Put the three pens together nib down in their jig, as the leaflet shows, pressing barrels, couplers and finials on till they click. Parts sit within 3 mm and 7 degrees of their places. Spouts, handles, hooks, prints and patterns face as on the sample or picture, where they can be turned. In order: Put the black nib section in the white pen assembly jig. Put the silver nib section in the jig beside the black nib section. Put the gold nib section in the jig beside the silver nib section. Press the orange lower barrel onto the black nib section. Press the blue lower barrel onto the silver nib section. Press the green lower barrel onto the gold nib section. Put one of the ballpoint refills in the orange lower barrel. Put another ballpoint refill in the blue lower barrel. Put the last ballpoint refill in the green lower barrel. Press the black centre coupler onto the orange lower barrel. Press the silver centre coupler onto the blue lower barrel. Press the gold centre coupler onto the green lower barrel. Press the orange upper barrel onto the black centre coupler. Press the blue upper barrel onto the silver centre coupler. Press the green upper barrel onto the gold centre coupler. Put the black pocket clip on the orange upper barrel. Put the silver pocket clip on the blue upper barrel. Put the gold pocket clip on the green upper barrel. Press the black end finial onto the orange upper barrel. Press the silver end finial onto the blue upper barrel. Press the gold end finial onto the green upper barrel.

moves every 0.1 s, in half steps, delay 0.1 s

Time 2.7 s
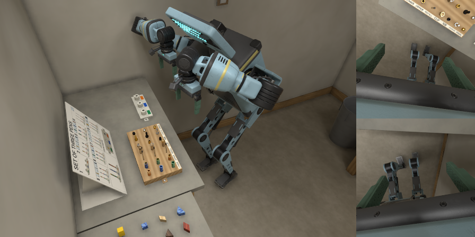C543 R485693547500600500440500580110e446654611 L507672447500600500440500580110e578643428

hold
B500501501
B501504502
B502508504
B503511507
B503515510
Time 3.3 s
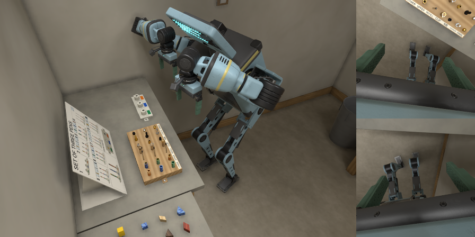C543 R485693545500600499440500580110e446654608 L509672446500600500439500579110e579643426

B504519511
B505522513
B506525515
B506527517
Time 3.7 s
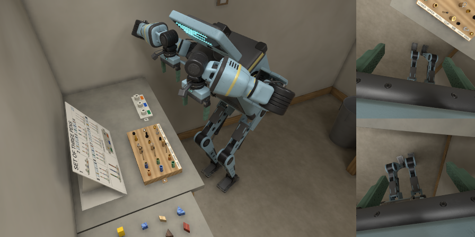C543 R489693534500600500437500578110e448654596 L516672436500600500436500577110e587643419

B506530518
B507532520
B508534521
B508536521
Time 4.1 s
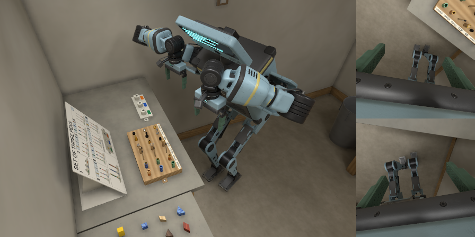C543 R496693518500600500433500574110e452654577 L529672421500600500432500574110e600643408

B508537522
B508537523
B508538523
B508538523
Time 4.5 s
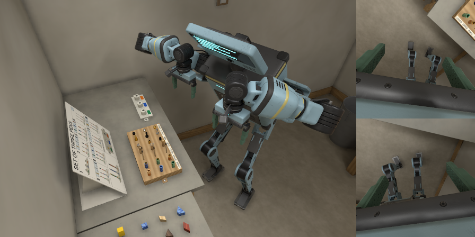C543 R507693497500600500428500569110e458654553 L546672403500600500427500569110e618643395

B508538523
B508537523
B508536522
B507535521
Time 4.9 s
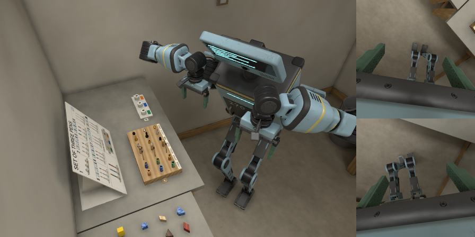C543 R519693477500600500423500564110e466654530 L564672385500600500423500563110e637643383

B507533520
B507531519
B506528517
B506526515
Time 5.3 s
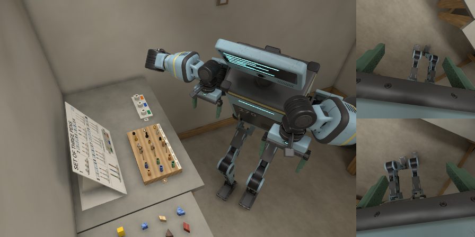C543 R531693460500600500419500559110e474654509 L582672371500600500419500558110e654643373

B505523514
B504519512
B504516510
B503513508
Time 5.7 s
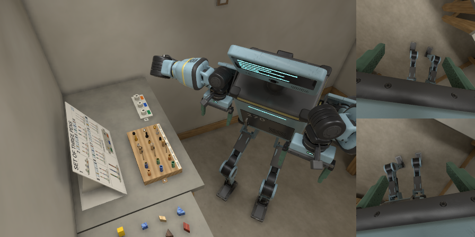C543 R539693448500600500417500555110e481654495 L594672362500600500416500555110e667643367

B502509506
B501505503
hold
hold
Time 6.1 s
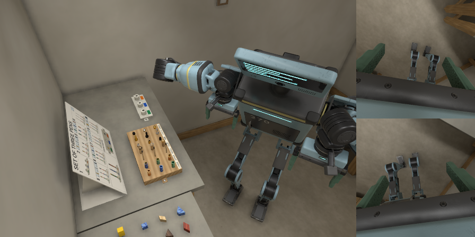C543 R543693444500600500416500554110e484654490 L600672359500600500415500553110e672643365

hold
hold
hold
R500498500e497506495 L500498500
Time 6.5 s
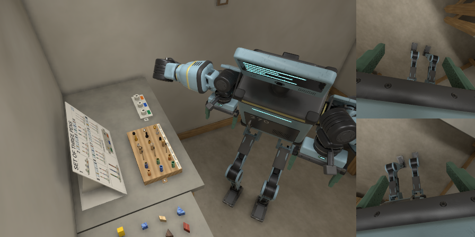C543 R543693444500600500416500554110e484654490 L599672359500600500415500553110e672643365

R500488500e493524475 L499486502e490518484
R502472501e493532458 L501470503e481526475
R501458498e498526455 L501458498e480506483
R500448500e504518455 L501446498497500501500e486478498
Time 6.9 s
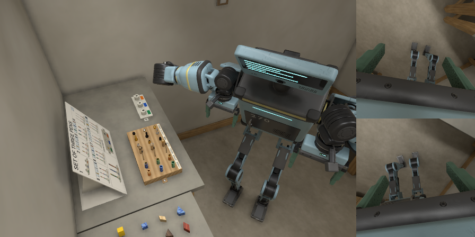C543 R543690444500600499416500554110e483658485 L600668359500600500415500553110e670646362

R501452503498500499500e505508464 L502452501e494466504
R501462503e506496477 L501460503500500500500e498464506
R500464500e507484485 L500464500e498462506
R501466498e506474494 L498466499e501462504
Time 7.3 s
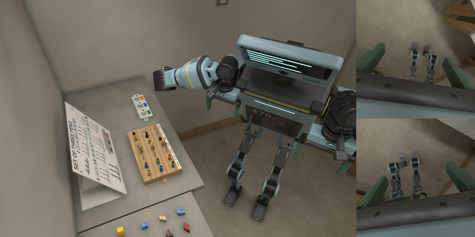C543 R543679444500600498416501554110e484660478 L600658359500600499415500553110e668639363

R500466500e505466504 L500468500e501462504
R500474500502500501500e503466509 L498474499e503466503
R498490499e501482509 L499492497501500498500e504484501
hold
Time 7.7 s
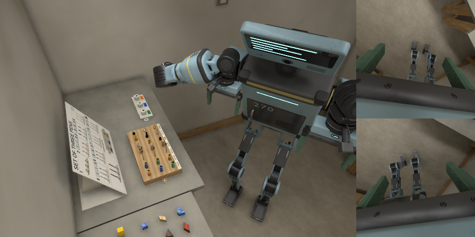C543 R543672444500600499416500554110e485653478 L600650359500600499415500553110e668631364

hold
R501496498
hold
R500500500500500500460
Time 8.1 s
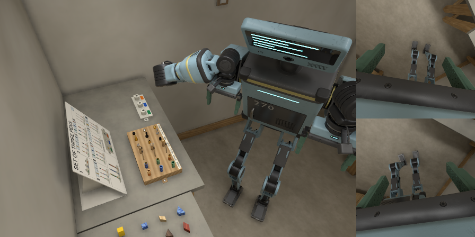C543 R543672444500600499416500554110e485653478 L599651359501600500415501553110e668631364

R489508503500510500460e493496521
R477518507500524500460e485490548
R455534515500532500460e478490579
R435550519500534500460e474496607
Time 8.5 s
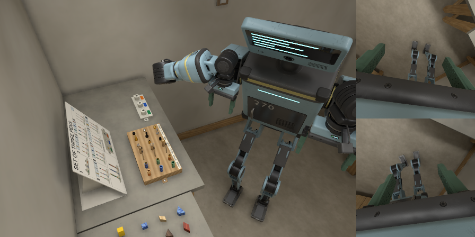C543 R541674444500600499421500561073e483652483 L600651359500600500415501553110e668631364

R424558521500534500467e481512610
R421562523500534500500e487534599
R423562523500532500500e493538592
R423562523500532500500
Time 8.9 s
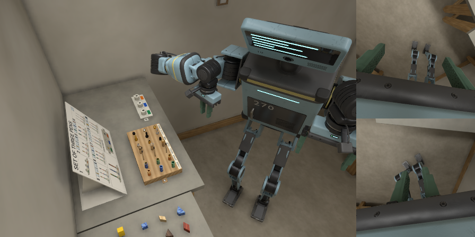C543 R525686449500600500439500579025e479655505 L600651359501600499415501553110e668631364

R423562523500532500500
R421562523500532500500
R422560521499532502500
R421562523499534502500
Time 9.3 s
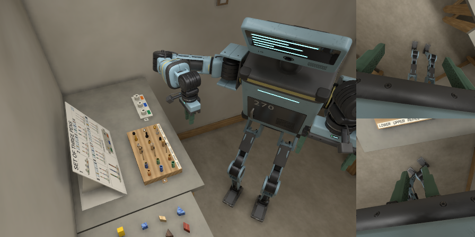C543 R508700455501600500461500592025e480662524 L600651359501600500415501553110e668631364

R423562523500534500500
R423562523500532500500
R424560521499532502500
R426560522499532502500
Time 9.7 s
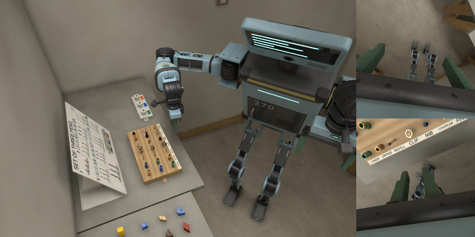C543 R491714460501600500485500599025e483665535 L600651359500600499415501553110e668631364

R442548517500522500500
R461530510
R480514504
R493504502
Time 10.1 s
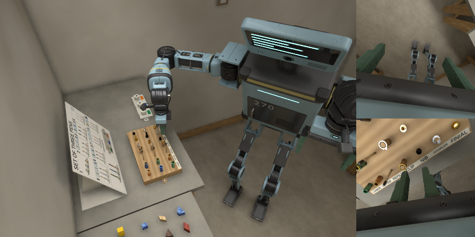C543 R478724464501600500501500600025e485666539 L599651359501600499415501553110e668631364

R500500500
hold
R500500500
R494510504
R489524509499500502500
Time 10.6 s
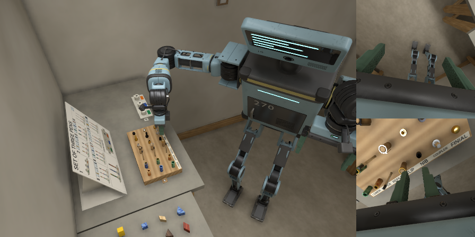C543 R477725464500600500501500600025e485666540 L600651359501600499415501553110e668631364

R486548512
R485570514
R489566509
R497546503
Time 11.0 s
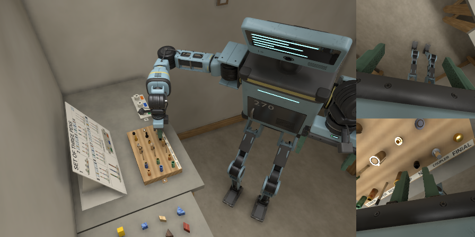C543 R474735466500600500501500600025e486668541 L600651359501600499415501553110e668631364

R500524500
L500500500
R500500500
R500500500500500500475
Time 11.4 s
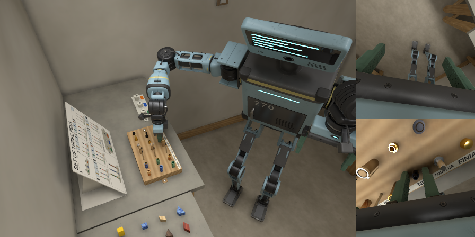C543 R474742467500600500501500600025e485669540 L600651359501600499415501553110e668631364

hold
hold
hold
R500498500
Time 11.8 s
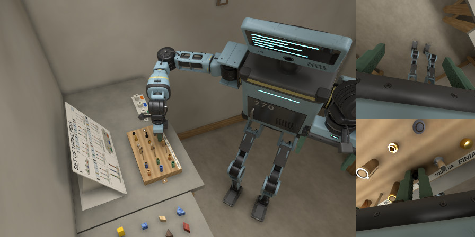C543 R474742467500600500501500600012e485669540 L599651359501600499415501553110e668631364

R500480500
R500458500
R498432506
R493414517
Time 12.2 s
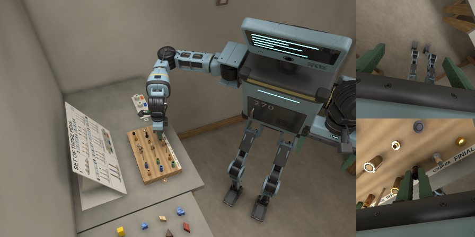C543 R474736467500600500501500600012e486668541 L599651359501600500415501553110e668631364

R484412537
R472422560 L500500500
R463440581
R457460593e540488565
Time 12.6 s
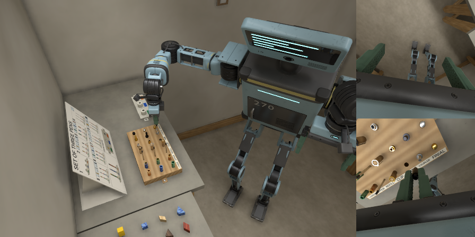C543 R469717477500600500501500600012e490663549 L599651359501600500415501553110e668631364

R455480599
R453494600
R455504601
R455508601
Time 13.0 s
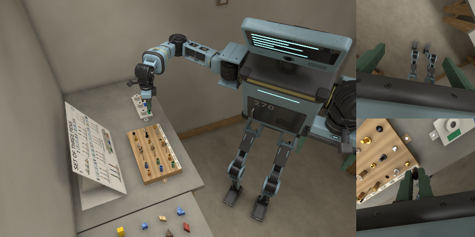C543 R459714499500600500501500600012e499661562 L599651359501600500415501553110e668631364

R455512601e535498535
R453516600e531502529
R453518598e526498523
R455518601e520496517
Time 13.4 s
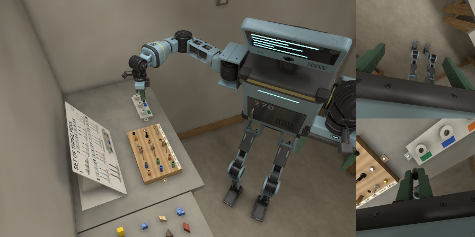C543 R450717521500600499501501600012e507659570 L599651359500600499415501553110e668631364

R455518599e513498511
R455516599e510504508
R455518599
R454520597
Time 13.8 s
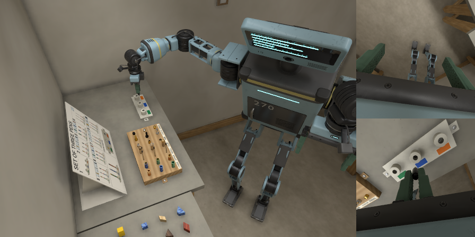C543 R440720543500600499501501600012e510659573 L599651359501600500415501553110e668631364

R465520575
R478520548
R488512523501500503500
R496504507
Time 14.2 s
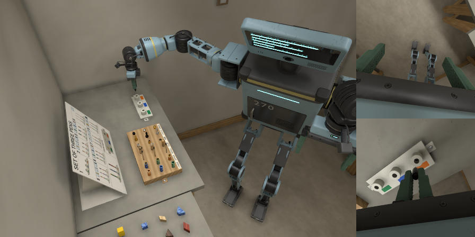C543 R433725558500600500501500600012e508660571 L599651359501600499415501553110e668631364

hold
hold
R503516497
R505532497
R504536499e498510499
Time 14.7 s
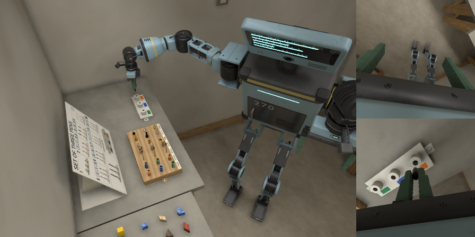C543 R433726558499600500501500600012e508660571 L599651359501600499415501553110e668631364

R503536499e496514499
R501538498
R500538500
R500532500
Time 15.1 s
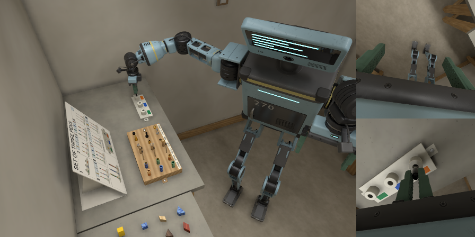C543 R434735558499600500501500600012e508662571 L599651359500600499415501553110e668630364

R500522500
R500512500
R500504500
hold
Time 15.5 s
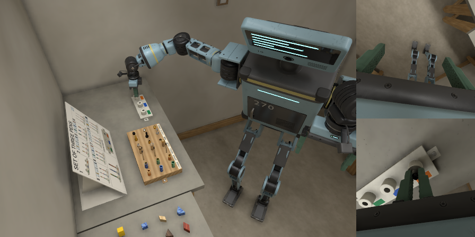C543 R434740558499600500501500600012e507663570 L599651359501600499415501553110e668631364

hold
R500500500500500500513
hold
hold
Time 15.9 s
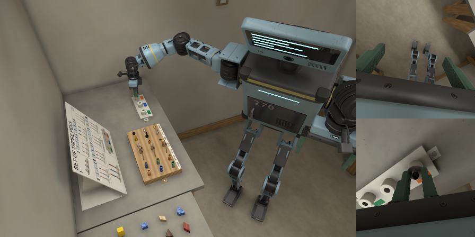C543 R434740558499600500501500600025e506663570 L599651359501600499415501553110e668631364

hold
R500488500
R500470500
R502460486
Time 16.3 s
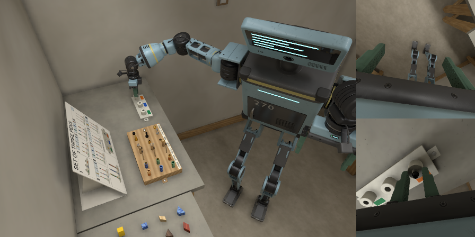C543 R434738558499600500501500600025e507663570 L599651359501600499415501553110e668631364

R507462460
R509468434
R511474413e492502493
R513478401e485508487
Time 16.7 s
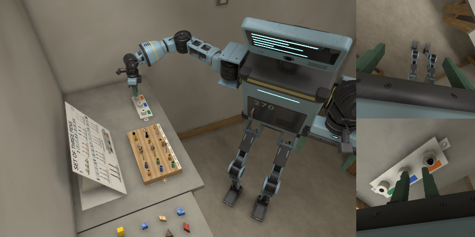C543 R435730548499600500501500600025e507660571 L599651359501600499415501553110e668631364

R512480399
R514482399
R514480399
R513480401
